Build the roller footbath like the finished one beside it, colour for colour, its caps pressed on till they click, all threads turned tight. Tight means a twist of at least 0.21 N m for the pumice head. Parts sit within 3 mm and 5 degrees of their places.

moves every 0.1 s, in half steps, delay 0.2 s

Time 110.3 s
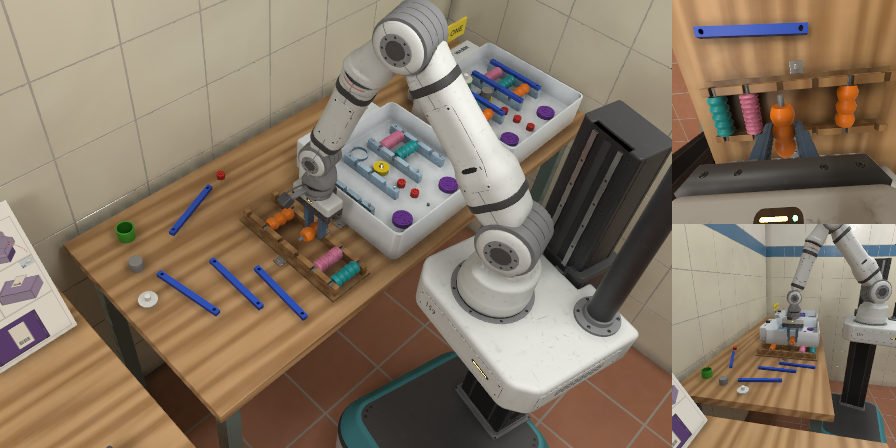C549 R508793505500600500431500572030e538652482

R572464571
R575476572
R576484573
R577490575
R577494575
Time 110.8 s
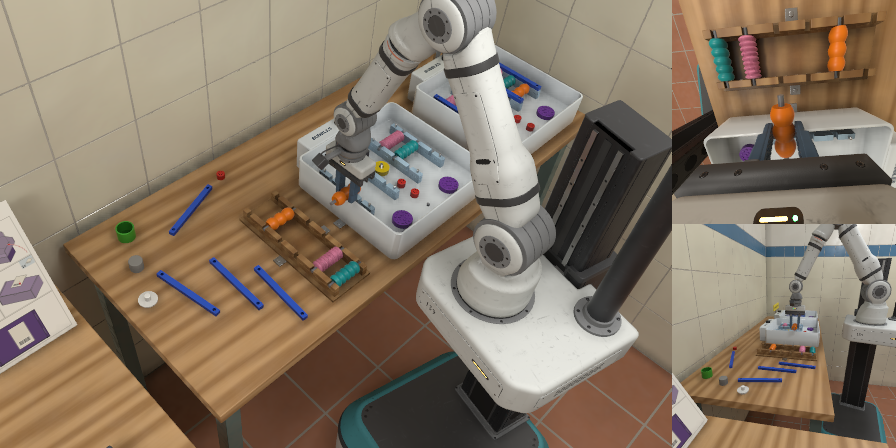C549 R527783522500600500431500573030e556644486

R577498575
R577500575
R577504575500500500500
R577506575
R577508575
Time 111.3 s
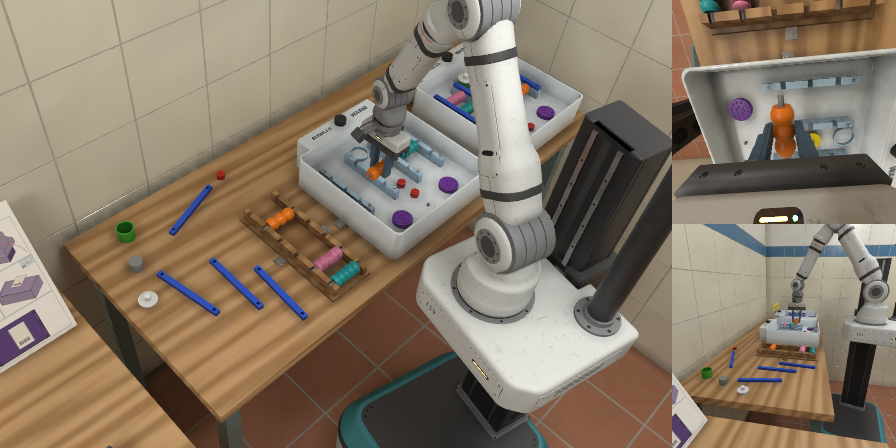C549 R547781542500600500431500573030e567645495

R577510575
R574518574
R572526571
R562538558
R544546542
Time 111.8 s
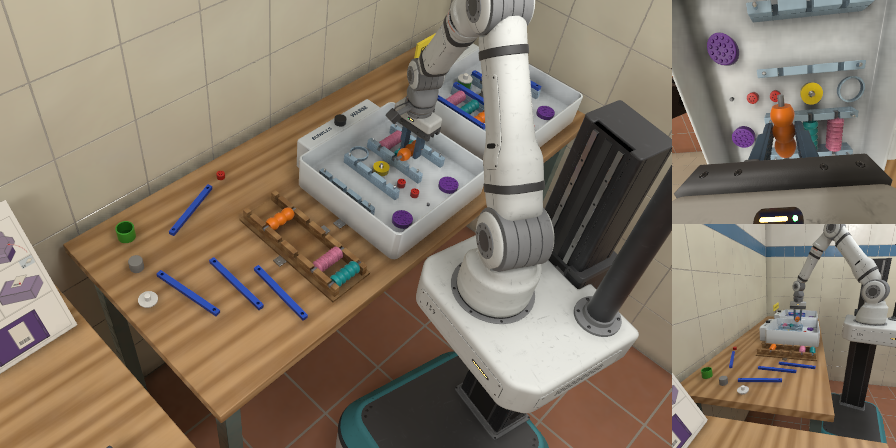C549 R568785561500600499431500573030e578650507

R523540522
R506528508
R498516501
R497510499
R500506500
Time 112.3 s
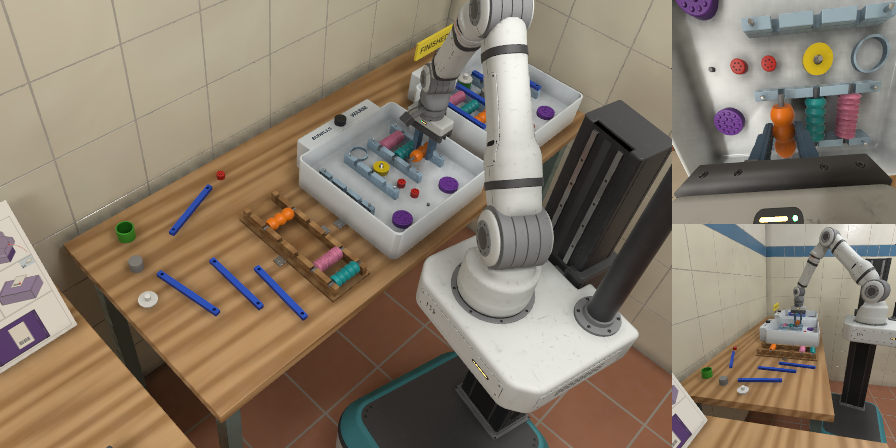C549 R576794569500600500431500573030e583659517

hold
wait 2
R499502498
R499506498
R499510498
R500510500
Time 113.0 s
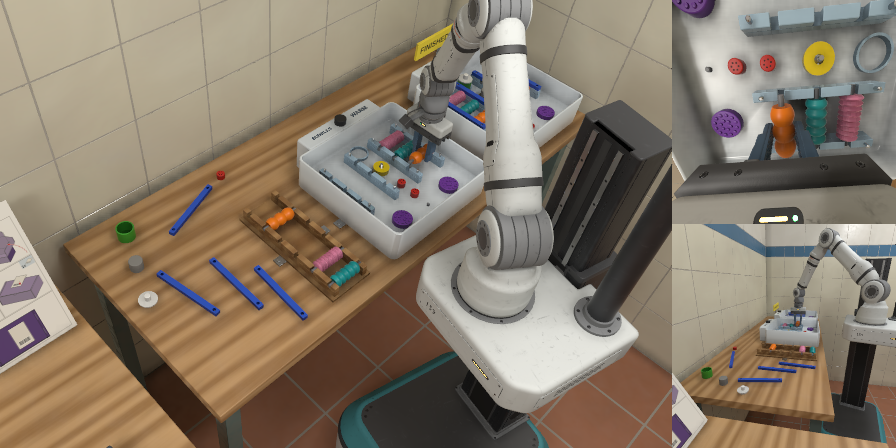C549 R576796569500600500431500573030e582660518

R500510500
R500510500
R500510500
R500510500
R500510500
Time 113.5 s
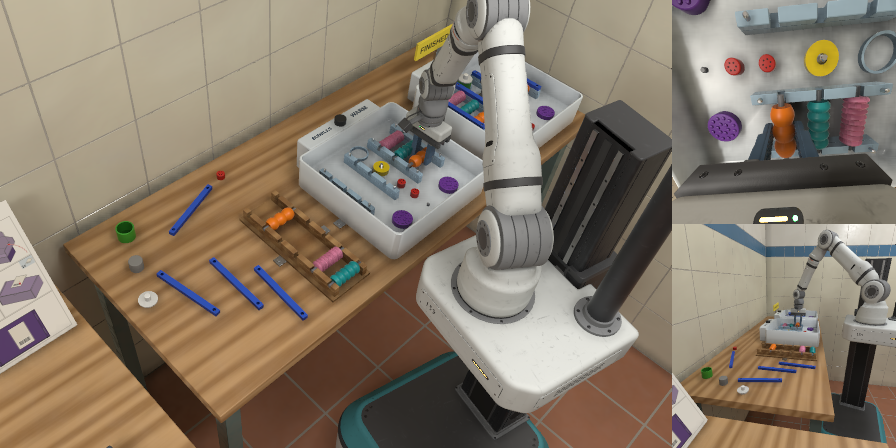C549 R576798569500600500431500573030e582661520

R500510500
R500510500
R500510500
R500508500
hold
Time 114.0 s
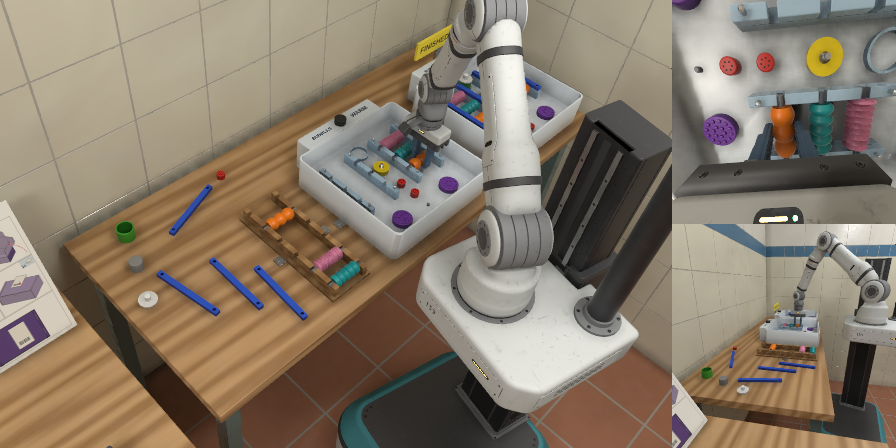C549 R576801569500600500431500573030e582663522

hold
R500500500
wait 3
R500500500500500500510
R500500500500500500507
hold
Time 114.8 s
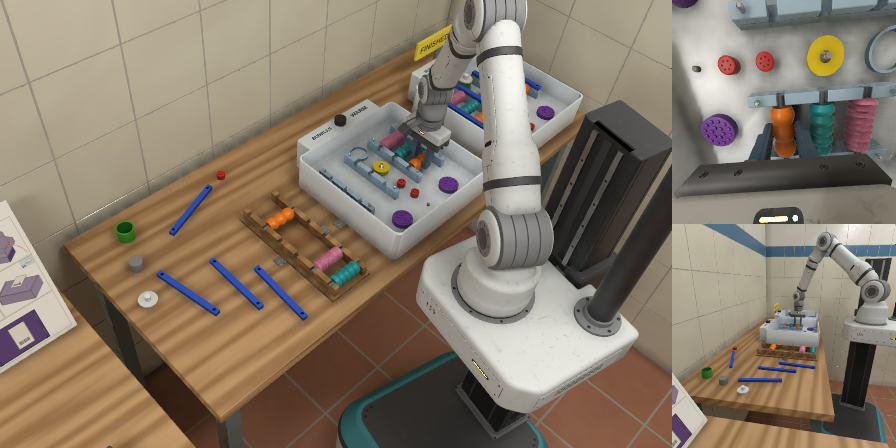C549 R576802569500600500431500573030e582664522

hold
R500492500
R499476498
R495452494
R485428480
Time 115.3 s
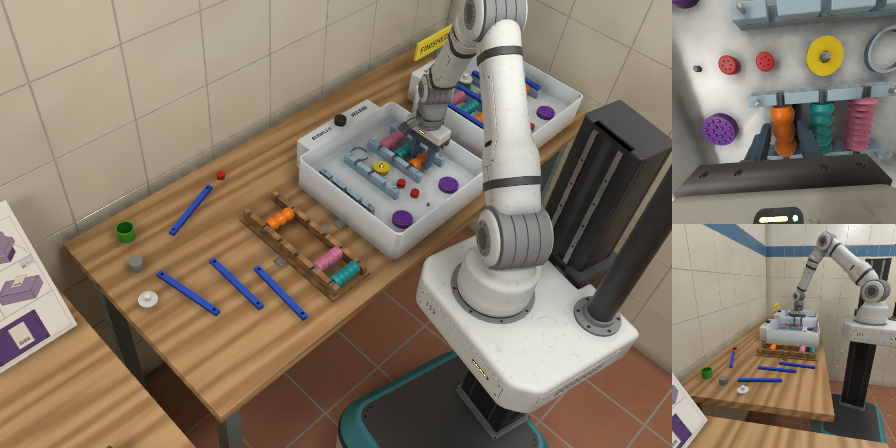C549 R576801569500600500431500573037e582663522

R472424463500500500507
R452446437
R436472418
R429490410
R429498410
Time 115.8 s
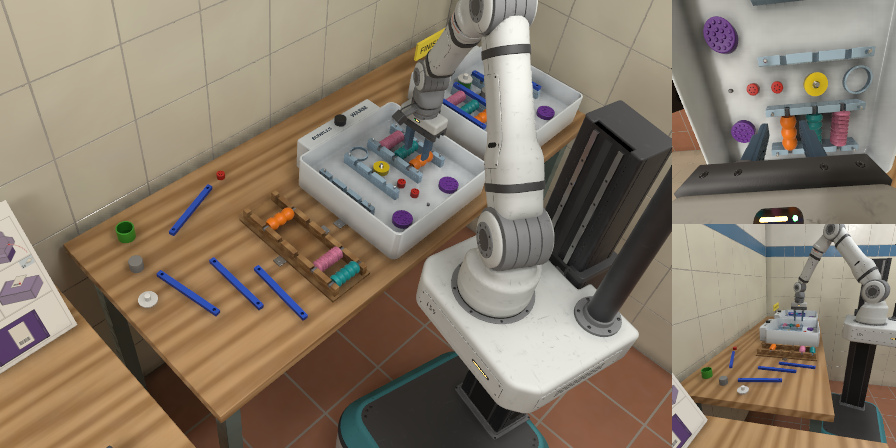C549 R568785559500600500431500572044e580651509

R429500410
R429500410
R431500410
R431502410
R429504410
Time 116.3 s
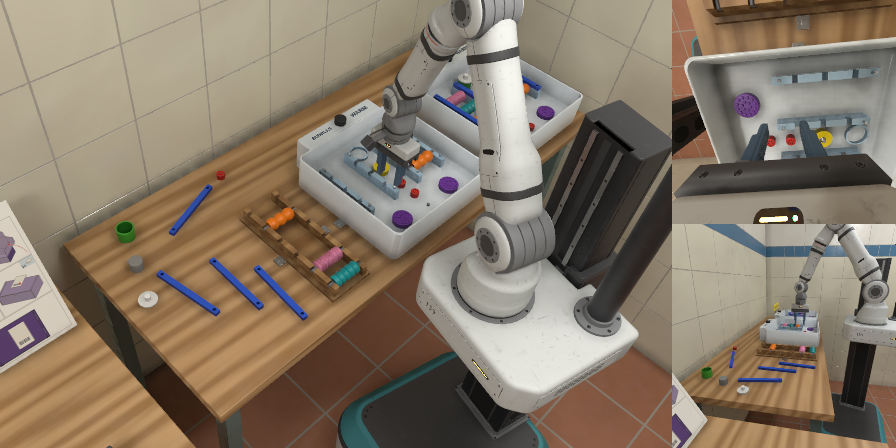C549 R549785535500600500431500573044e569645497

R428506409
R429508410
R429512410
R430516412
R432524416
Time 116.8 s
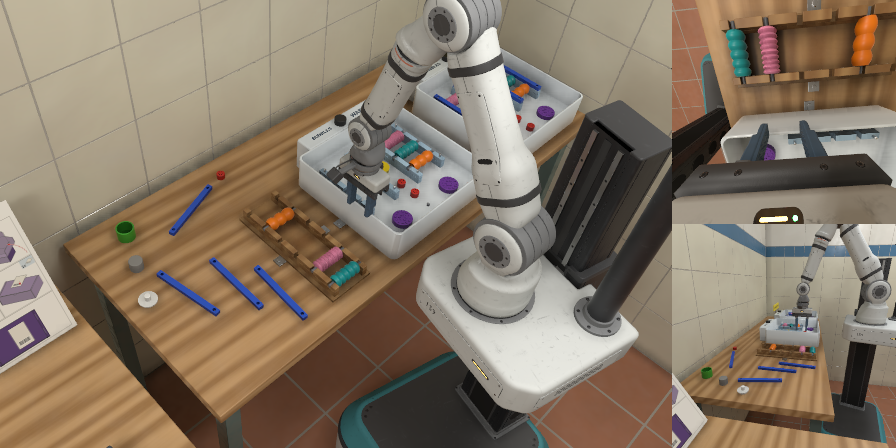C549 R530786511500600500431500573044e557643485

R438536424
R452544442
R475542468
R490532489
R497520499
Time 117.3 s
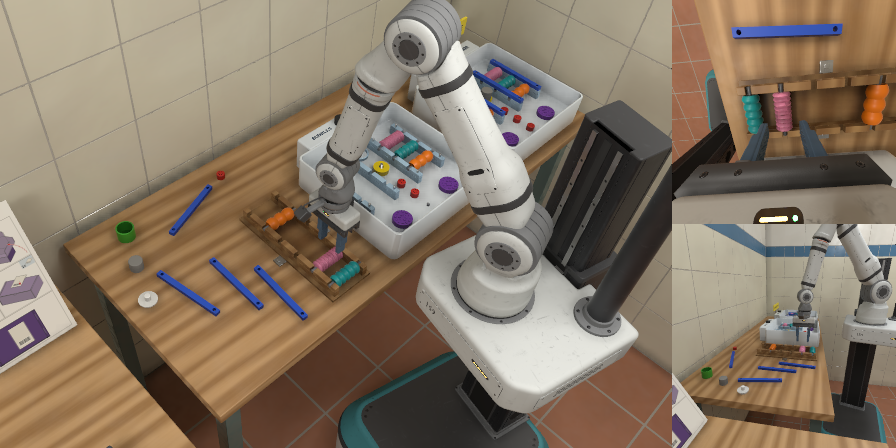C549 R515795492500600500431500572044e542647477

R500512500
hold
R500502500
hold
hold
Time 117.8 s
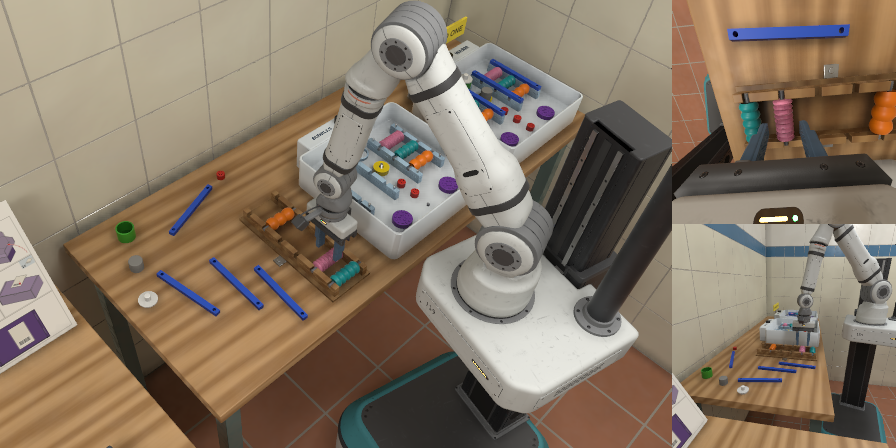C549 R515799492500600500431500573044e537651478

hold
R500516500
R500532500
R500540500
R500536500500502500500
R500526500
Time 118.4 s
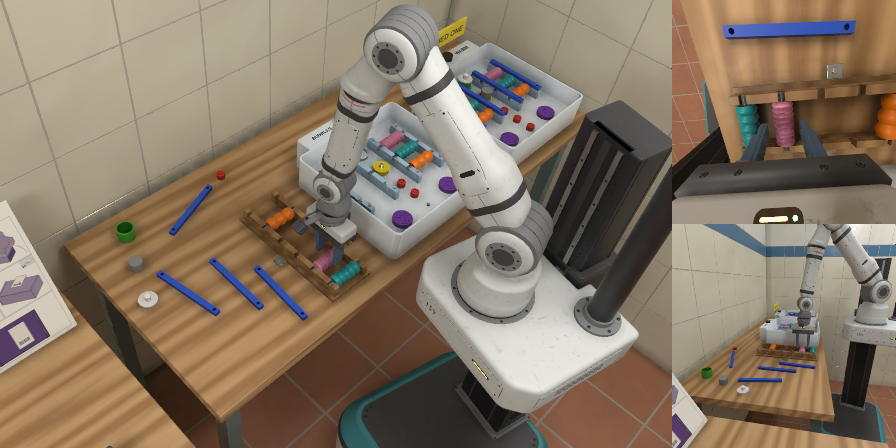C549 R515803492500600500431500572044e535654480

R500514500
R500506500
hold
hold
R500498500500500500460
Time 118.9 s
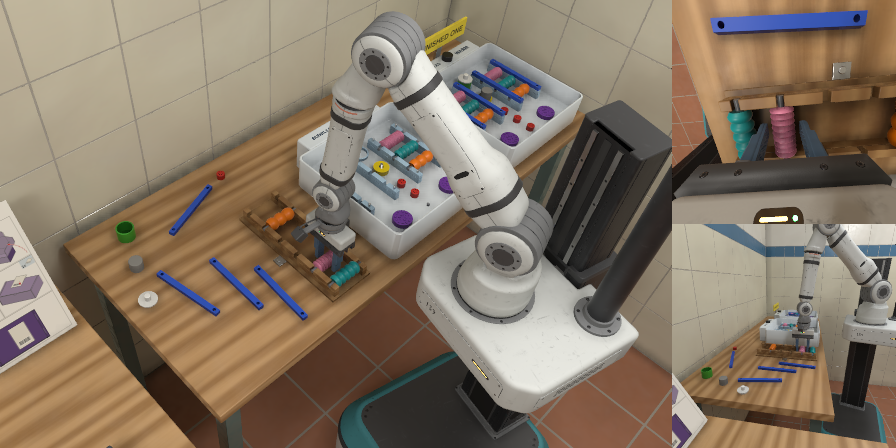C549 R515808492500600500432500573044e530659482

R500498500500500500460
R500500500500500500460
R500500500500500500460
hold
hold
R500496500
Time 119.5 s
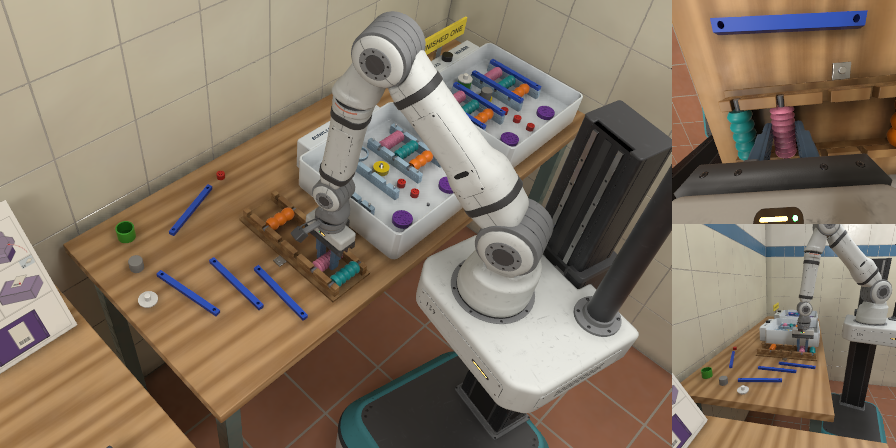C549 R514808492500600500432500573030e530659482

R500480500
R502460504
R504434516
R506418533
R511422560
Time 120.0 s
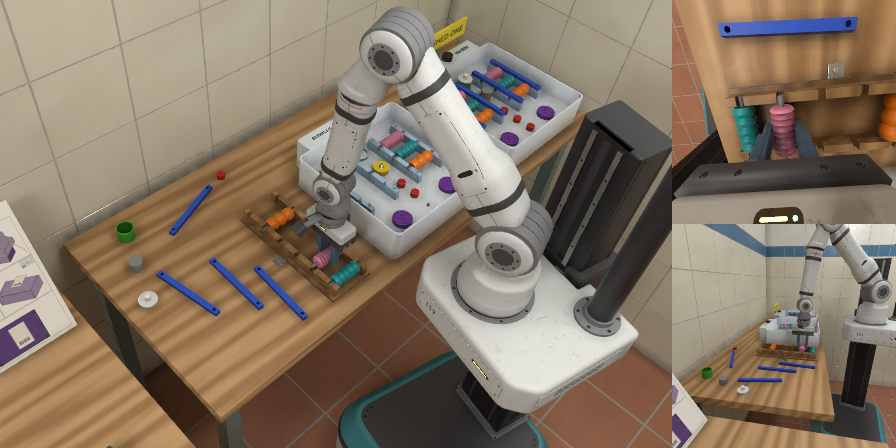C549 R515802492500600500432500573030e533655481

R514440580
R516458597
R516470604
R517480608
R517488608
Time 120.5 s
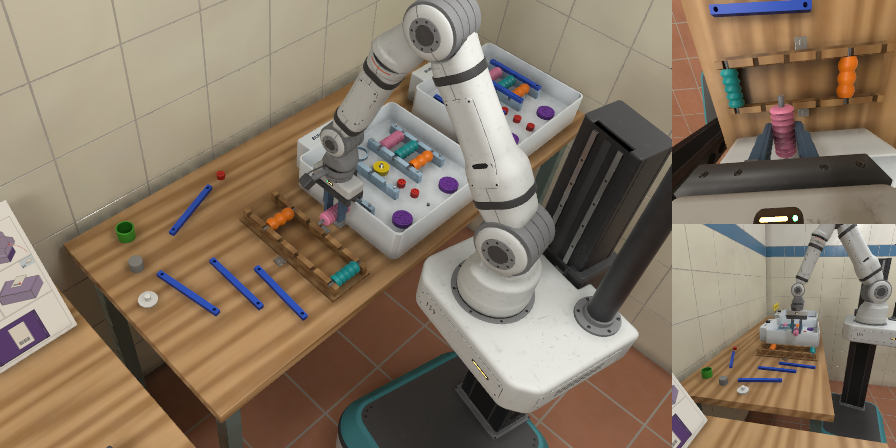C549 R518786512500600499432500573030e549645482

R519494607
R519498607
R519506607
R516516606
R514534588
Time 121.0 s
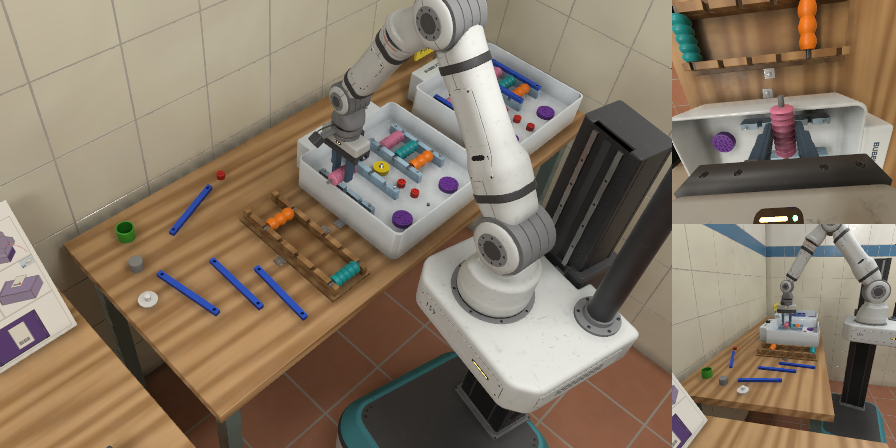C549 R523784540500600499432500573030e555649495

R511548564
R506544533
R501532511
R500520500
R499512498
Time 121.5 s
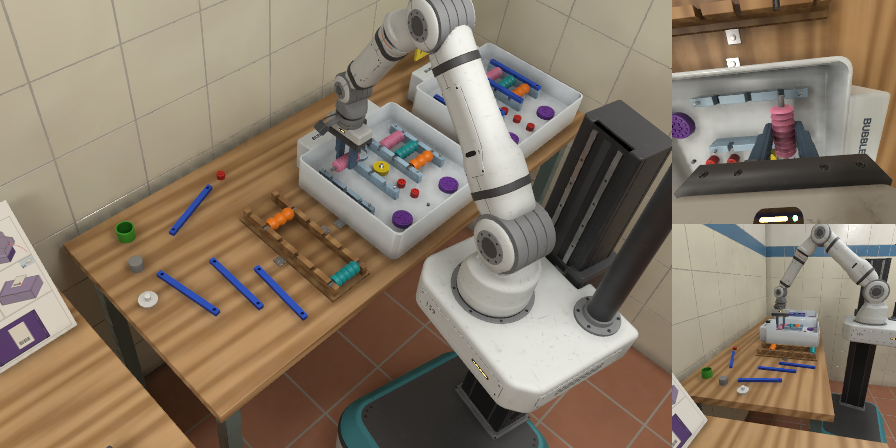C549 R526793558500600500432500573030e555660509

hold
R500502500
hold
hold
hold
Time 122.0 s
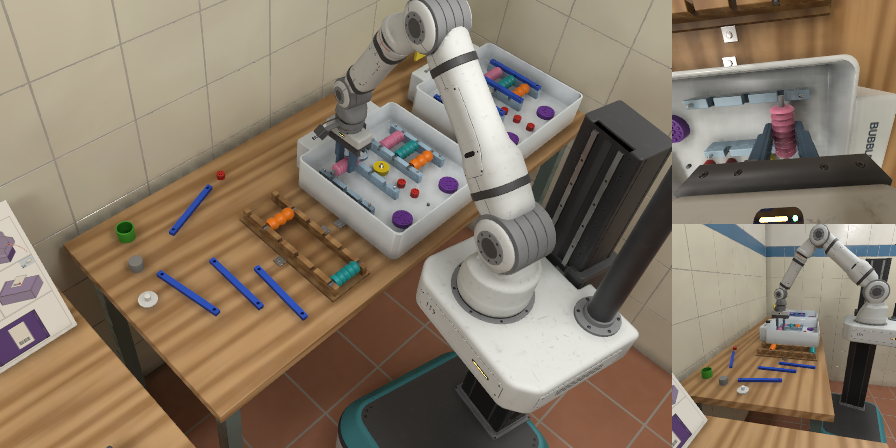C549 R526796558500600500432500573030e554662510

hold
R499504498500498500500
R499508498
R499510498
R500510500
R500510500
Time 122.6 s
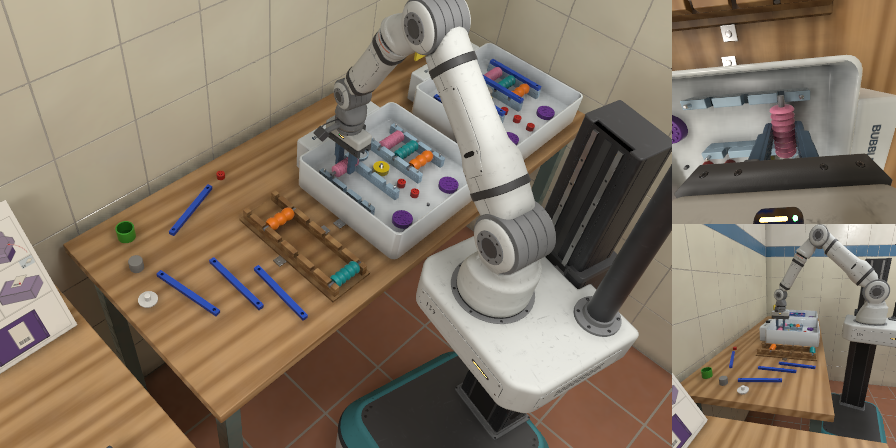C549 R526797557500600500431500573030e554662511

R500510500
R500508500
R500508500
R500508500
R500510500
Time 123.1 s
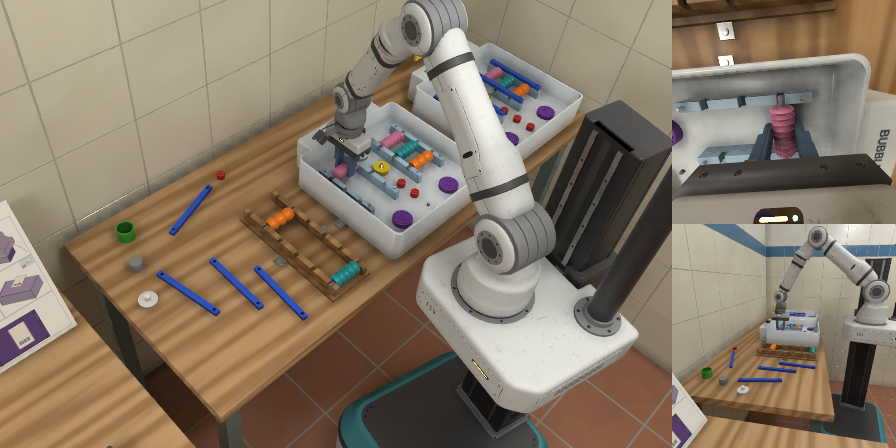C549 R526799557500600500431500573030e553664512

R500510500
R500510500
hold
hold
R500500500
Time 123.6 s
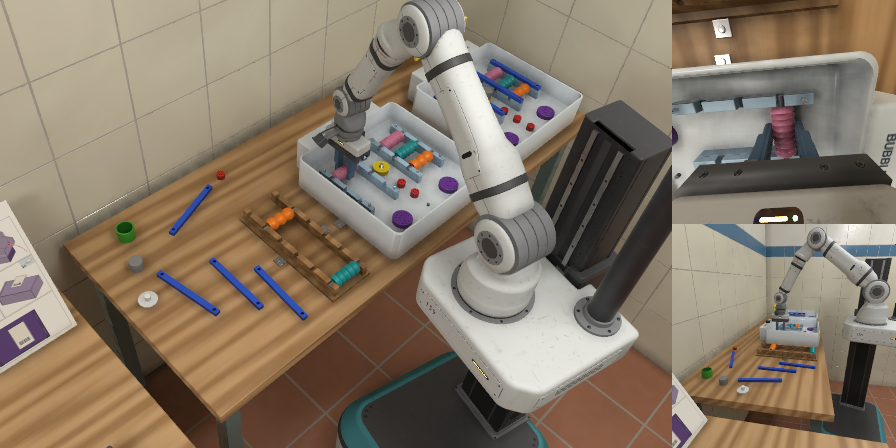C549 R526801557500600500431500573030e552666513

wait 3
R500500500500500500510
R500500500500500500507
hold
hold
R500492500
R500476500
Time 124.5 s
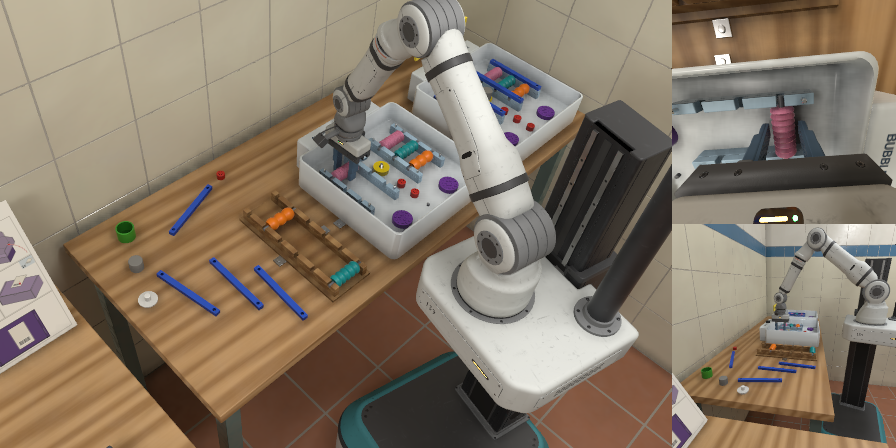C549 R526801557500600500431500573039e552666513

R500454491
R500432473
R499430446500500500507
R499454415
R498482395
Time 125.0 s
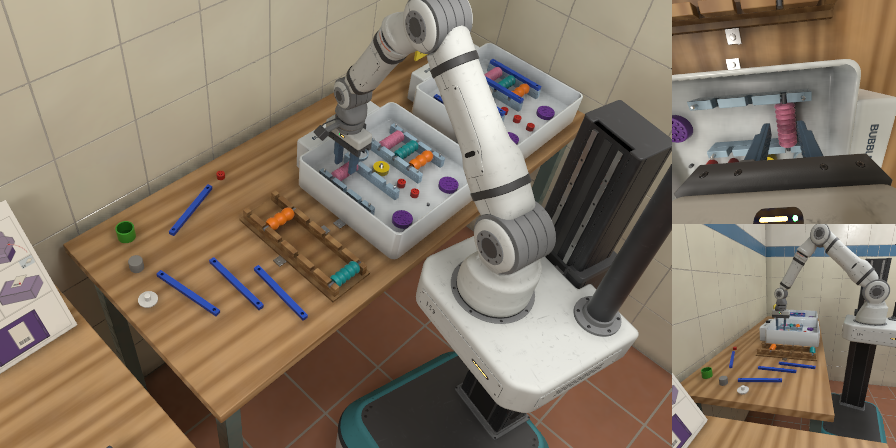C549 R526793555500600500431500573037e554659508

R496496387
R497500385
R499500384
R497502385
R498504386
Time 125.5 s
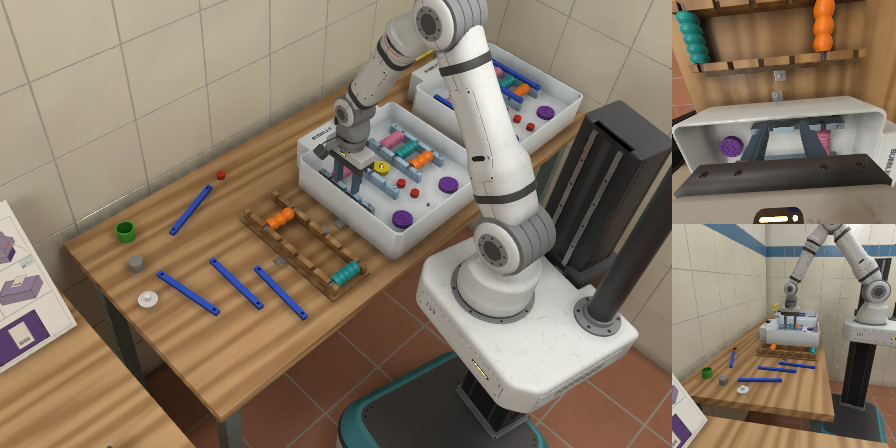C549 R525787529500600501431500573044e554648492

R498508386
R498512386
R498520391
R497532403
R497540425
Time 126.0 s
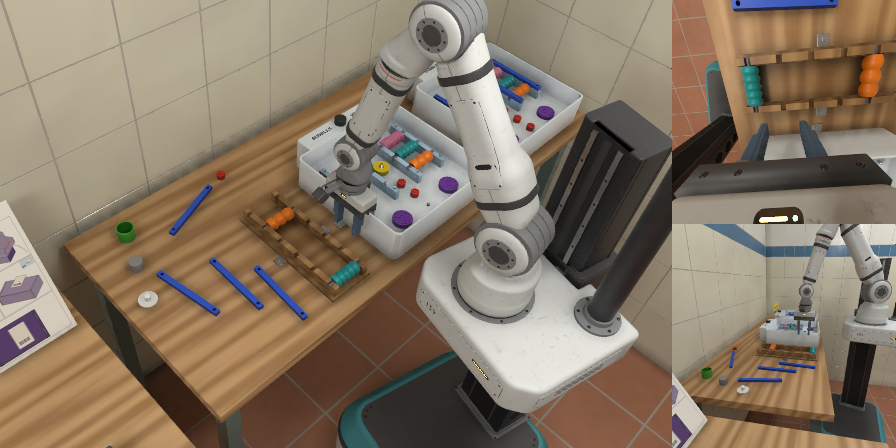C549 R525788498500600501431500573044e550643478

R499540458
R501532484
R501520497
R498510501
R498504501
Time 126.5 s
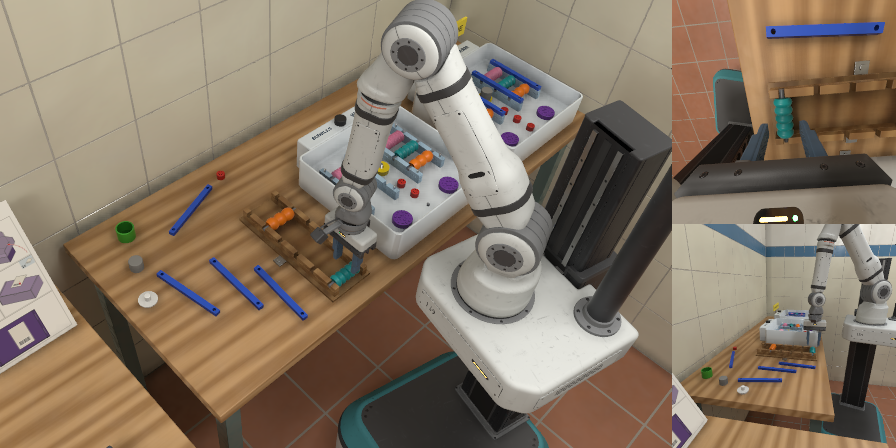C549 R524797482500600500431500573044e540647473

hold
R500500500
hold
hold
R501516502
R503532501500502500500
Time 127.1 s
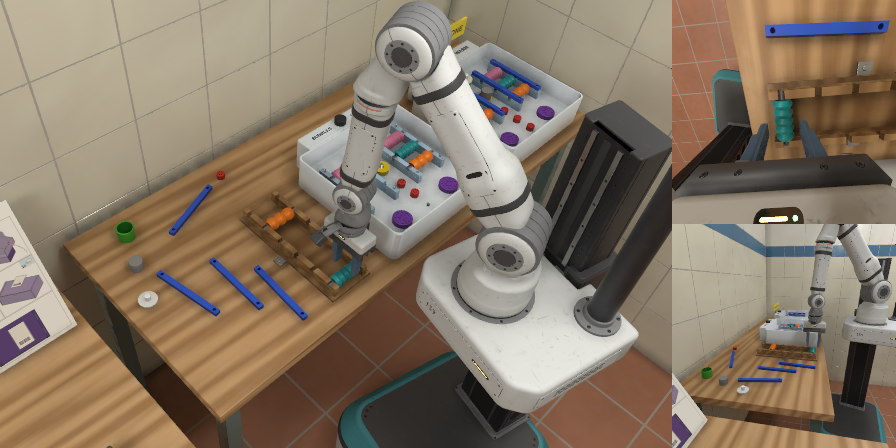C549 R524799482500600500431500573044e538649474

R500540500
R499536498
R502526499
R501514502
R501506502
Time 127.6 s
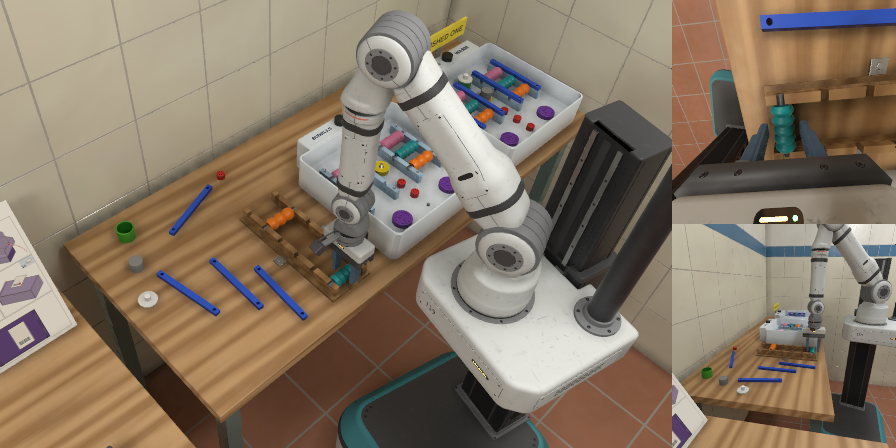C549 R524807482500600500432500573044e532655477

hold
hold
R500498500500500500460
R500500500500500500460
R500500500500500500460
R500500500500500500462
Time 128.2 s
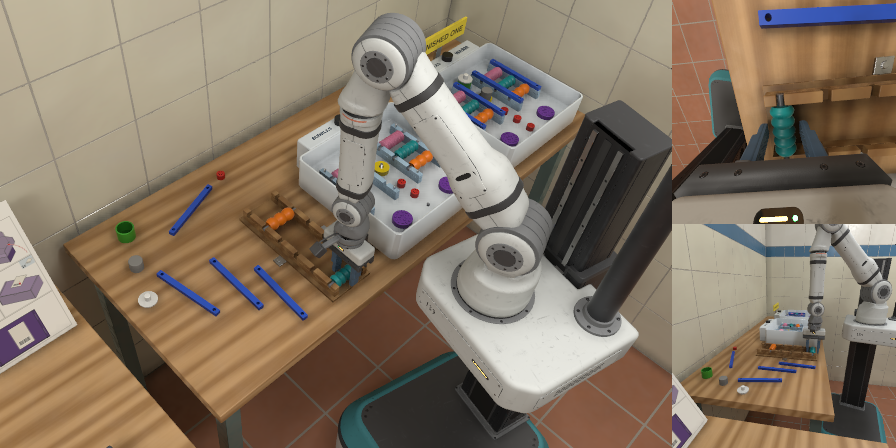C549 R524808482500600500432500573044e530657478

hold
hold
R500496500
R499480498
R500458500
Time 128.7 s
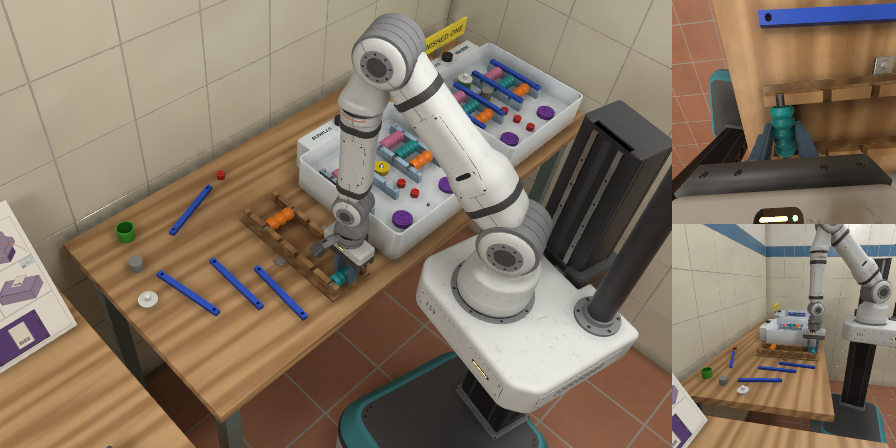C549 R524808482500600500432500573030e530657479

R503434514
R507418535
R510424563
R512440584
R515458598
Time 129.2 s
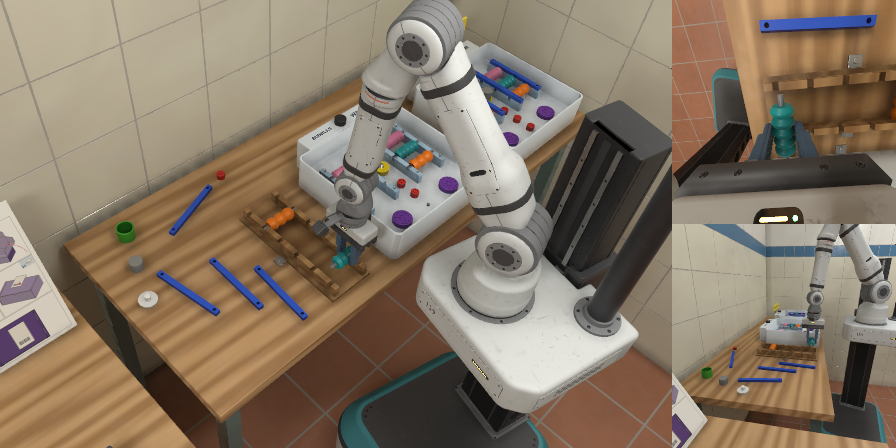C549 R525793487500600500432500573030e542646475

R516470604
R517482608
R517488611
R517494611
R516498609500498500500
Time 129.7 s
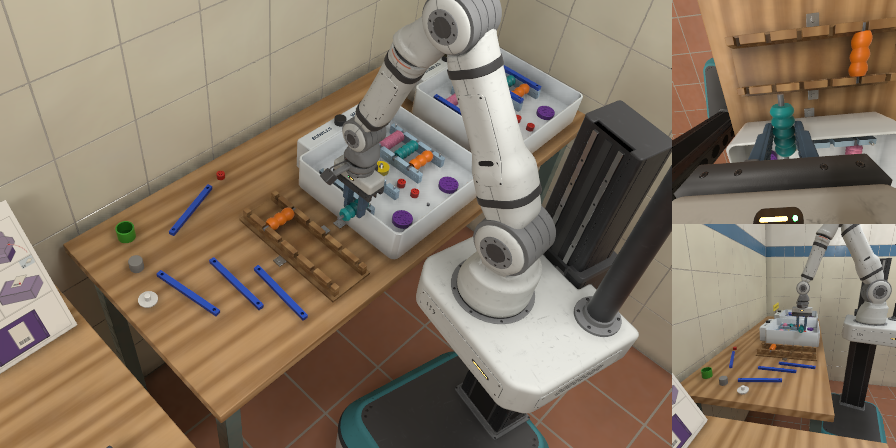C549 R529784513500600500432500573030e556642482

R516506609
R516516606
R514534588
R509548565
R505546536
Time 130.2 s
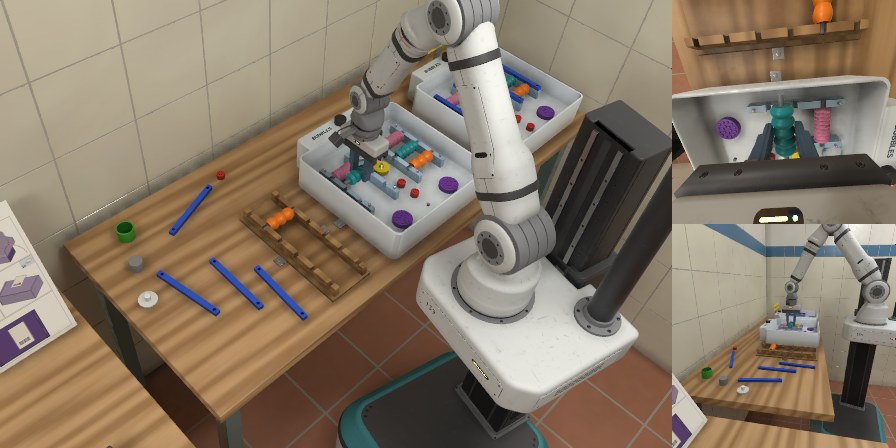C549 R534786542500600499431501573030e560648497

R502534513
R500520500
R499512498
hold
hold
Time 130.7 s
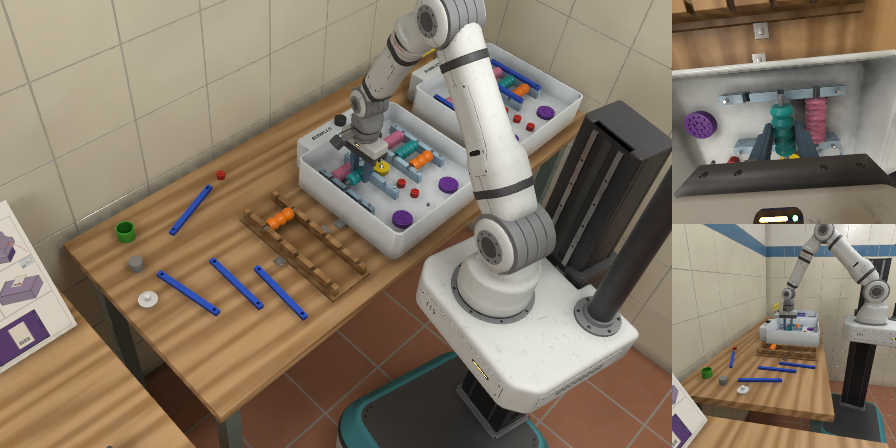C549 R535795548500600500431500573030e558657507

R501500497
hold
R500500500
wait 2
R500504500
R500508500
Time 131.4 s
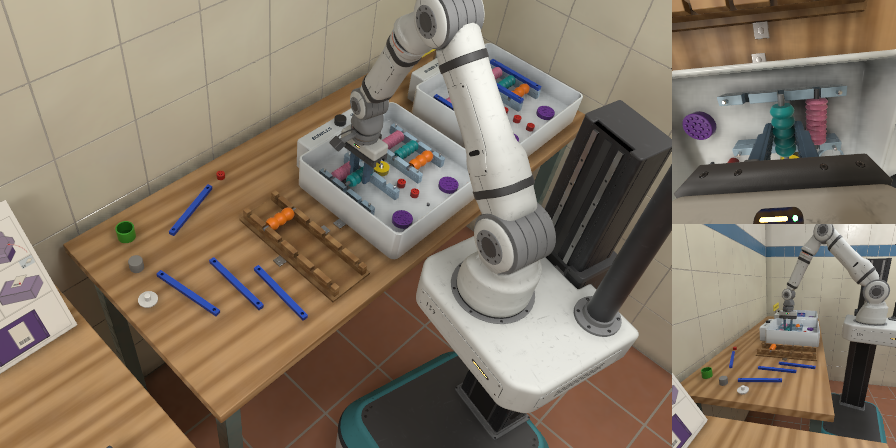C549 R535796548500600500431500573030e558657507

R500512500
R500512500
R500512500
R500510500
R500510500
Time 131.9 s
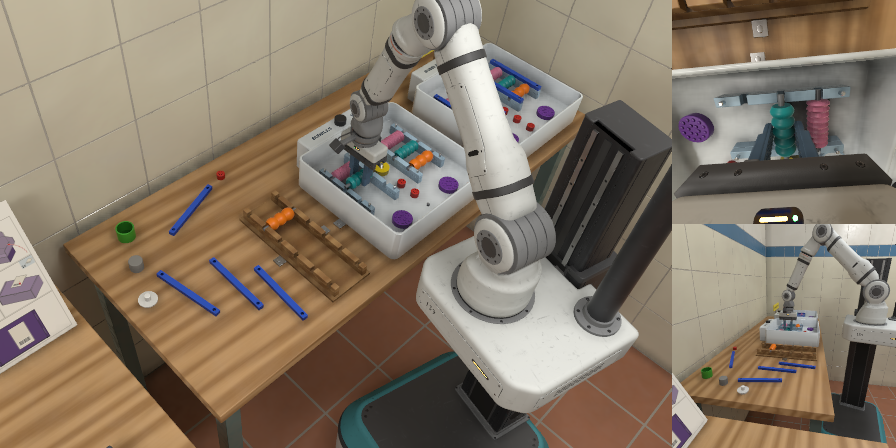C549 R535798548500600500431500573030e557658509

R500510500
R500512500
R500510500
R500506500
hold
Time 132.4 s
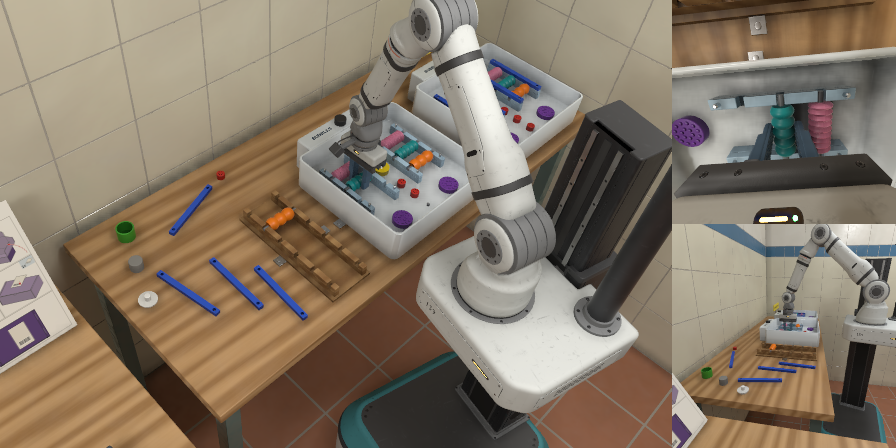C549 R535801548500600500431500573030e556660510

hold
R500502500500500500510
R500502500500500500507
hold
hold
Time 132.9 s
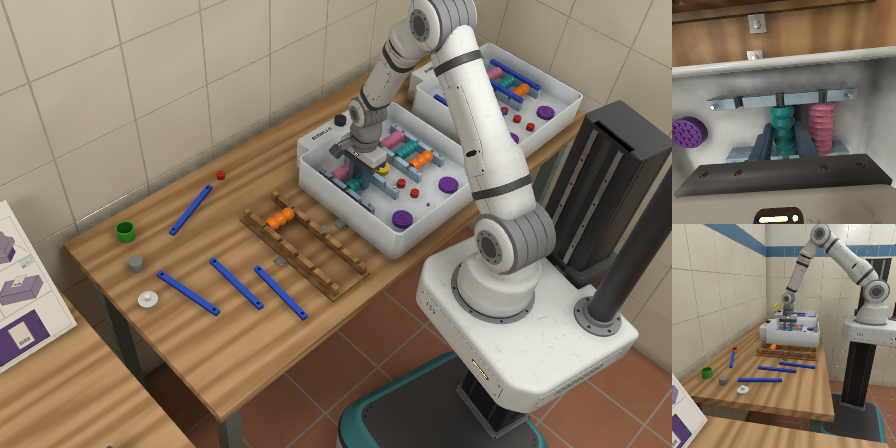C549 R535801548500600500431500573030e556661510

R500488500
R500470500
R498448505
R495430521
R490426546500502500500
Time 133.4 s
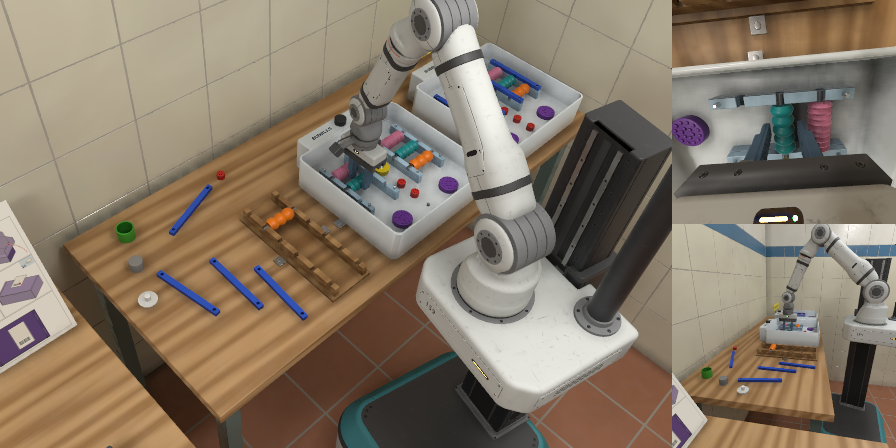C549 R535799549500600500431500573037e557659509

R483440572500504500500
R477458591
R475472600500502500500
R476482602500504500500
R476488602
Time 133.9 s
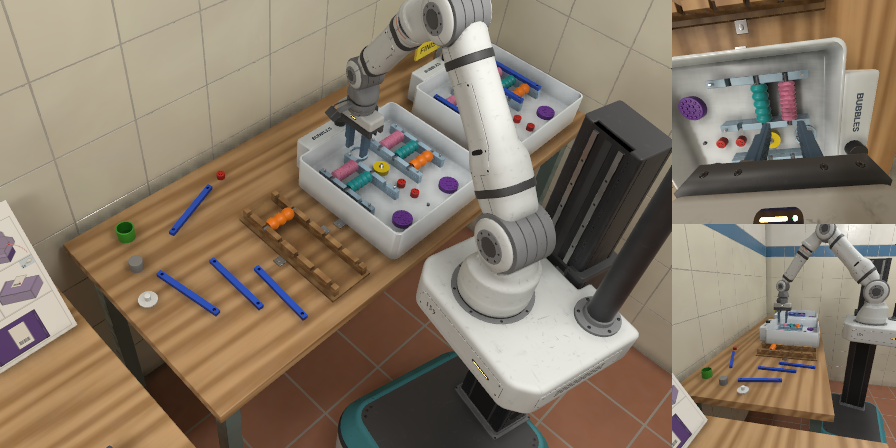C549 R532783562500600500433500574037e560656507

R475494605501504502500
R475496605501504502500
R476500602
R474504603502502499500
R478512597502504499500
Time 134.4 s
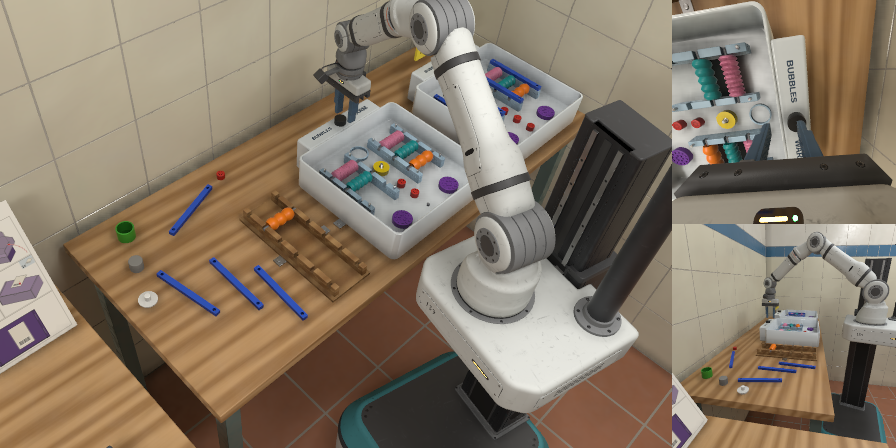C549 R525780590500600499435500576037e558670520

R480522583
R485526557
R492526529
R497518508
R500512500
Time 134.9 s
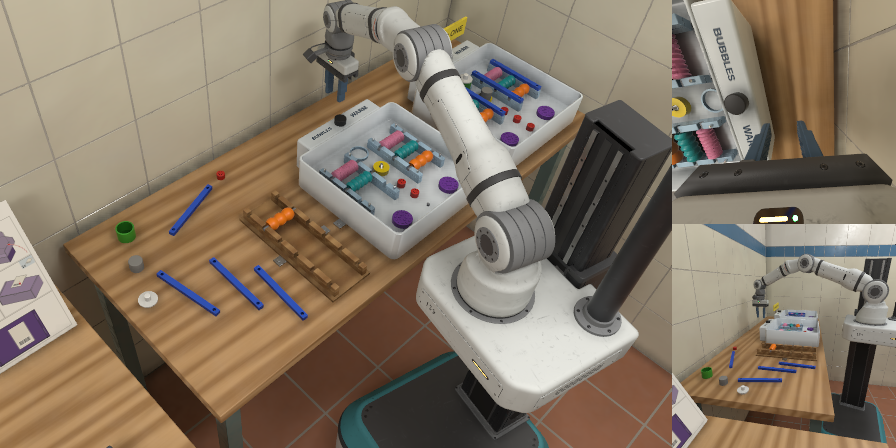C549 R520784613500600499437501577037e555695532

R500506500
R500504500
hold
hold
hold
